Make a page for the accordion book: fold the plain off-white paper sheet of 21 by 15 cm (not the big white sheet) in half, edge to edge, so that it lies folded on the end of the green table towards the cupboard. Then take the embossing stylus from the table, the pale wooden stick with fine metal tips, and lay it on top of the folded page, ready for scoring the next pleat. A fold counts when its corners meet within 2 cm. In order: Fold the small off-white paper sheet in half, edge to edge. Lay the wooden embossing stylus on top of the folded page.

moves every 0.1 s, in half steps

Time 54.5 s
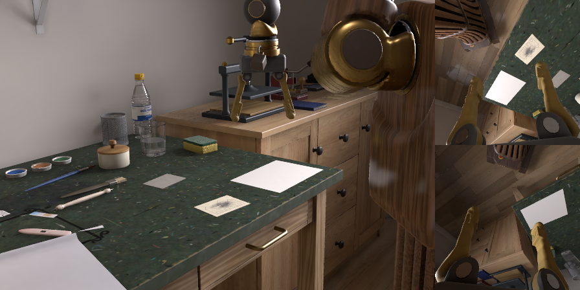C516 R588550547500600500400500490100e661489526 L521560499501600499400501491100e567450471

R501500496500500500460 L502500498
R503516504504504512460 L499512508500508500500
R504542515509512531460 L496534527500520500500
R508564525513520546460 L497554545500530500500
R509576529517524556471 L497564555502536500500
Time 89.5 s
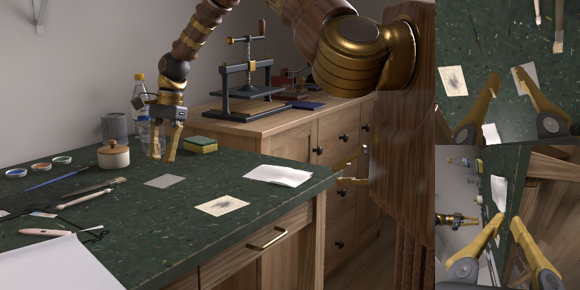C516 R565598521427543553524589461012e654536531 L460589529483596479422500563029e515484503

L359512441487502510500e432592503
L359512441487502510500
L361512441490504512500
L363516441490504512500
L372518443489504510500
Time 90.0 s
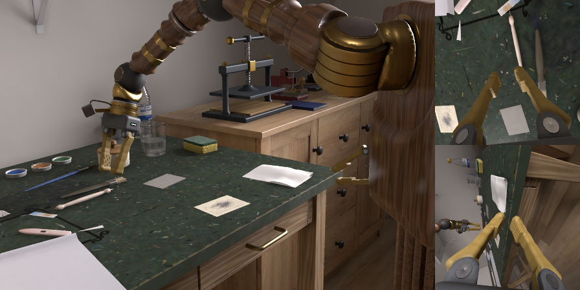C516 R565598521427543553524589461012e654536531 L432592519476593471423500564029e500499499

L408514456
L449506474
hold
hold
L503498495500500502500
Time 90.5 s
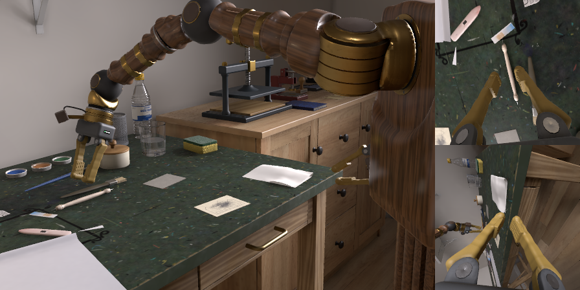C516 R565598521427543553524589461012e654536531 L420594514474591468424501565029e493508496

L503498495
L503504495
L499532492498500502500
L492562489
L492570489
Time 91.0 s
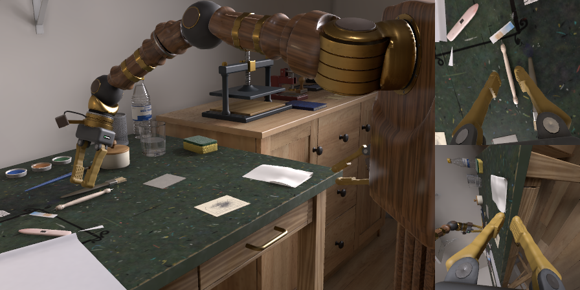C516 R565598521427543553524589461012e654536531 L419599514473591468424500565029e492512496

L496558490500500502500
L503534491
hold
hold
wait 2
L505504493500500500490
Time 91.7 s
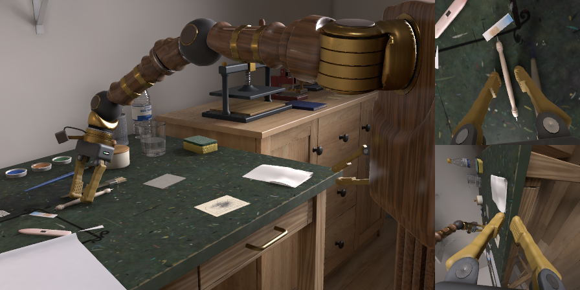C516 R565598521427543553524589461012e654536531 L418606513472590467424500565028e491518496

L505504493500500500490
L505504493500500500490
hold
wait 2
L503504495502502500484
L503502495
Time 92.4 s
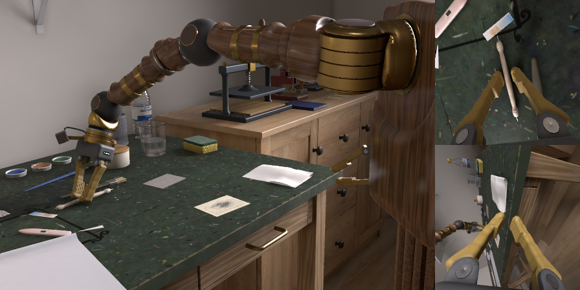C516 R565598521427543553524589461012e654536531 L418606513472590467424500565010e491519496

hold
hold
hold
Le493530495
Le486526486
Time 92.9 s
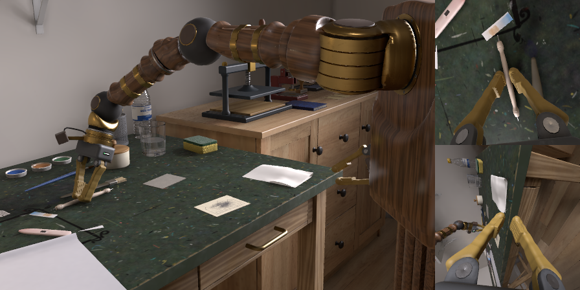C516 R565598521427543553524589461012e654536531 L418606513472591468425500566009e491518496

Le480522477
Le478526477
Le478528475
Le482530478
L505496493e483528480
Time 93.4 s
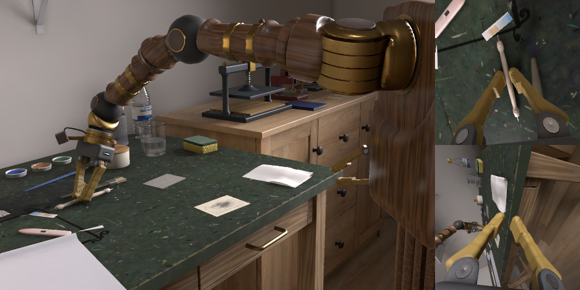C516 R565598521427543553524589461012e654536531 L418606513472590468425500566009e486516489

L520468499500504502500e491484483
L542430508500514502500e502432488
L568402520500526502500e521390493
L591396526500536502500e539378502
L610422531500544500500
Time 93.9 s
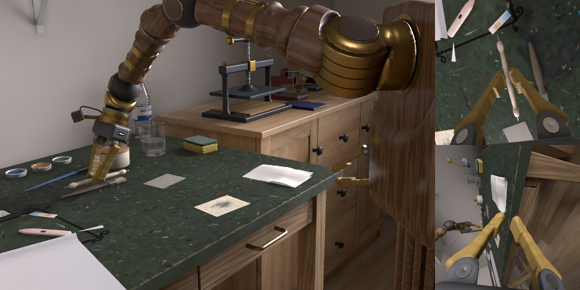C516 R564598521427543553524589461012e654536531 L428594517467590473435499576009e486499483

L625452535498552500500
L636474537498556500500
L642488538498556500500
L644494540500556498500
L644498540500556498500e575468551
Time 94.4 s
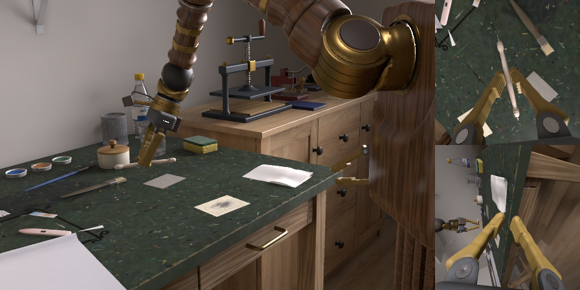C516 R564598521427543553524589461012e653536531 L455589525459590486467499594009e500480487

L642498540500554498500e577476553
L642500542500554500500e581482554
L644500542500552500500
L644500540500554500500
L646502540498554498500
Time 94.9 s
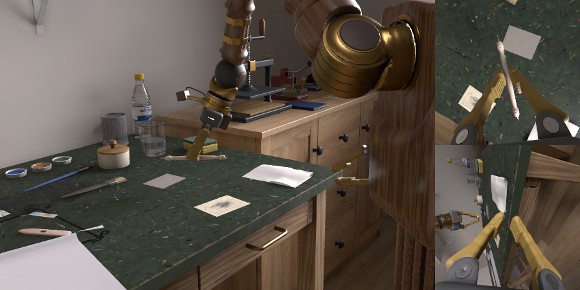C516 R564598521427543553524589461012e653536531 L484589534456590502504500600009e519472495

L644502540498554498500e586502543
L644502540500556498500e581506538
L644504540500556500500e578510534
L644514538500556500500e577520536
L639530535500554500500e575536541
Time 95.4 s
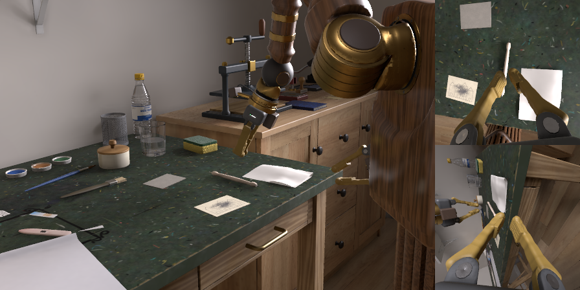C516 R565598521427543553524589461012e653536531 L512590543460590517541501591007e540469501

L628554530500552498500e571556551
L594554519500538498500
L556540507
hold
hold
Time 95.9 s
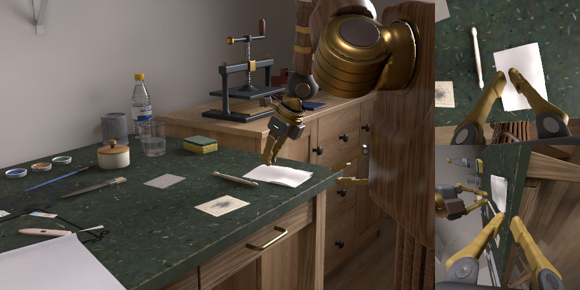C516 R564598521427543553524589461012e653536531 L527597547465590524558501581007e550475506

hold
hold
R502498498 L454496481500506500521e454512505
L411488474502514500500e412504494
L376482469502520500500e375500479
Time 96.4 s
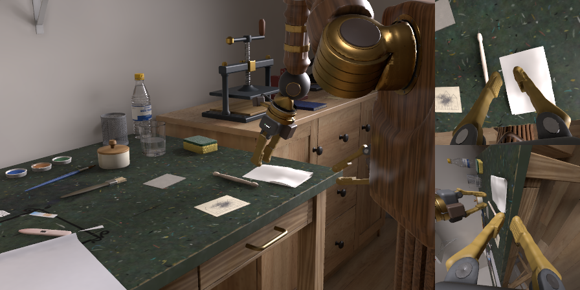C516 R565598521427543553524589461012e654536531 L520596546466590526562501578028e544474505

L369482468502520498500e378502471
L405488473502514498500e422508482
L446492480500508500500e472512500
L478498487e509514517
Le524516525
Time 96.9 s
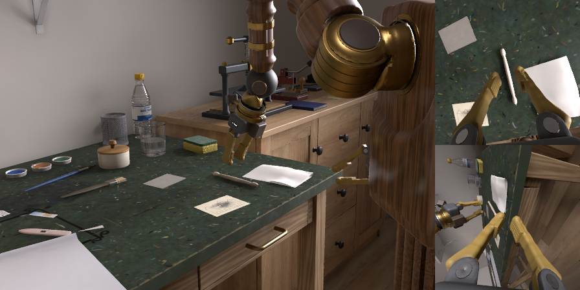C516 R565598521427543553524589461012e654536531 L505594544469591529569499573028e523472498

hold
hold
L496536490
L496568488
L494580489
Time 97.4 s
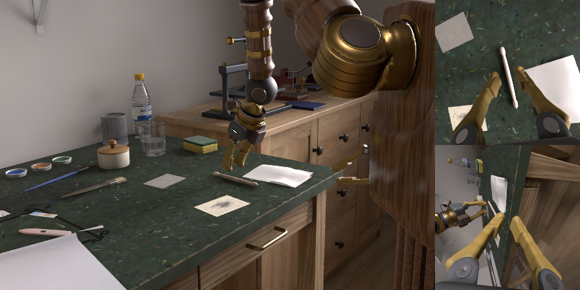C516 R565598521427543553524589461012e654536531 L505600543469591529568500573028e520476499

L496566490
L499538492
hold
hold
hold
hold
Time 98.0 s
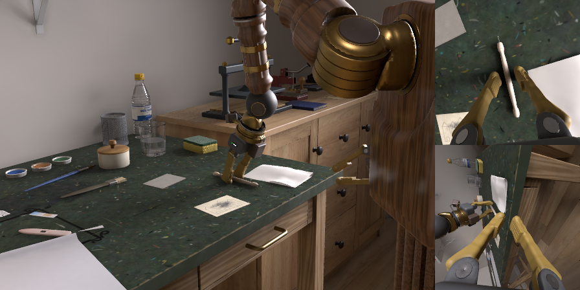C516 R565598521427543553524589461012e654536531 L505606543469590529568500573028e515483502

L499506494500500500490
L499506494500500500490
L499506494500500500490
L499504496500500498489
hold
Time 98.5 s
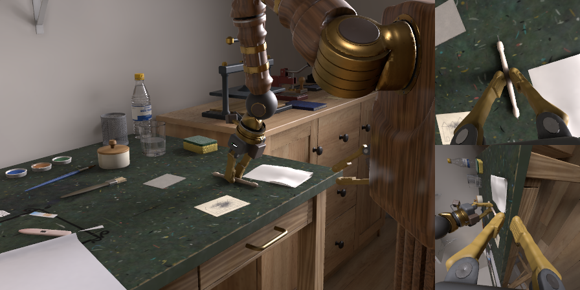C516 R565598521427543553524589461012e654536531 L505606543469590529568500573009e515483502

hold
L510488498
L531460503500498500500
L562446508500494502500
L591454512500492502500
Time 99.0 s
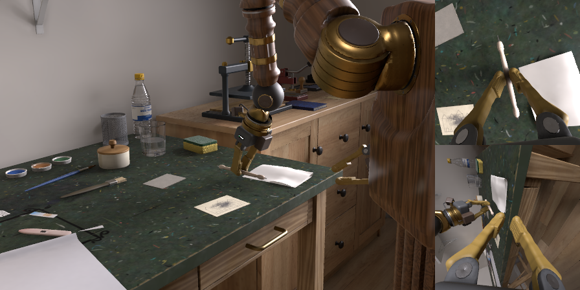C516 R565598521427543553524589461012e654536531 L511601544469590529567500574009e520479502

L610480515498490500500
L618506518498490500500
L601524514498490500500
L566534506500494500500
L530536497
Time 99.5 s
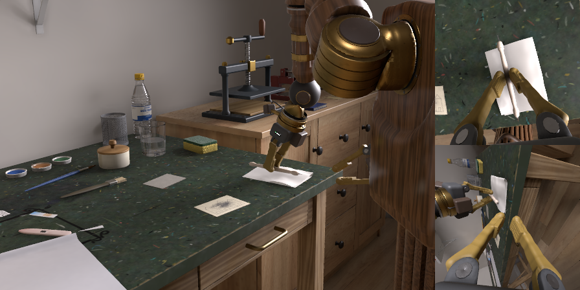C516 R565598521427543553524589461012e654536531 L530602549467591526563500578009e544478508

L509532494
L501524492
hold
hold
hold
hold
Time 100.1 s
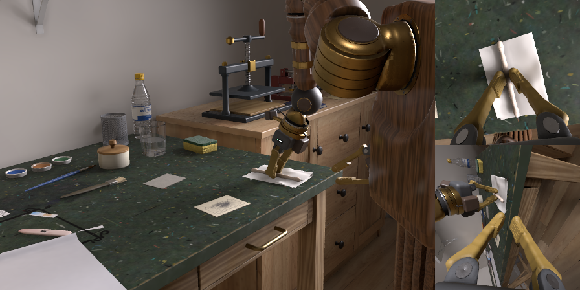C516 R565598521427543553524589461012e654536531 L531606549467591527563500578009e543482511

L499502492500500500515
hold
hold
L496504490
L496492490
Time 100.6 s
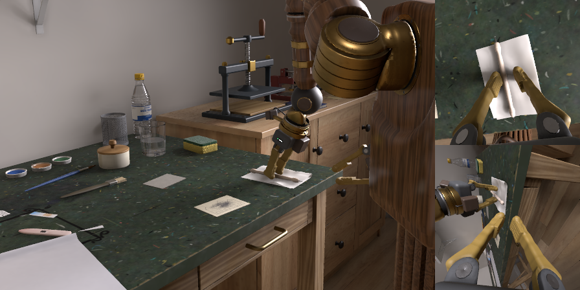C516 R565598521427543553524589461012e654536531 L531606549467591527563500578024e543482511

L496468490
L499434484
L502400471
L505382453e528414435
L505376432e515408417
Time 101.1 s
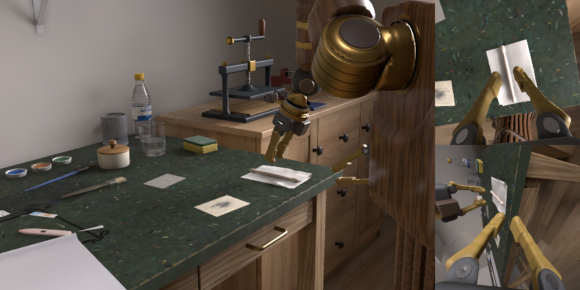C516 R565598521427543553524589461012e654536531 L531592546467591527563500578024e548470502

L505398430
L504436449
hold
hold
L501500492
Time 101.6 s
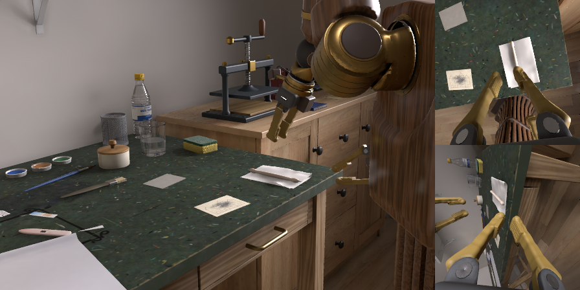C516 R565598521427543553524589461012e654536531 L531579538467591527563500578024e550458490

hold
hold
hold
hold
hold
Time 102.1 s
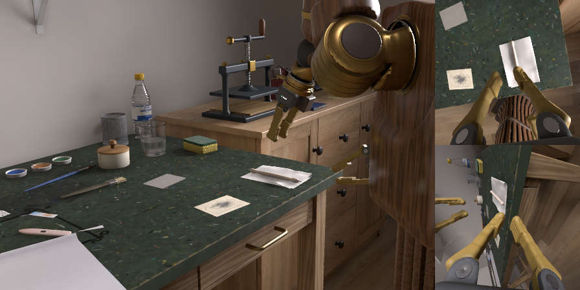C516 R565598521427543553524589461012e654536531 L532579538467591526563500578024e550458490

hold
hold
hold
hold
hold
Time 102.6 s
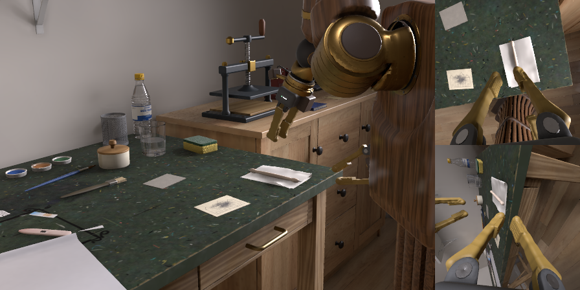C516 R565598521427543553524589461012e654536531 L532579538467591526563500578024e550458490

done
